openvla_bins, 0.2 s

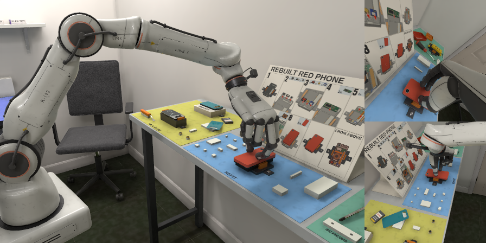R 224 85 832, 0 94 35, 55 29 -78, 24, tips 21 44 177, 34 90 177, 9 89 178, -14 57 94, -30 55 85. Camera 433, -2 -93 -35

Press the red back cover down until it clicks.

128 128 128 128 128 128 11 128 130 127 127 127 128 128 127 128 128 128 127 128 128 126
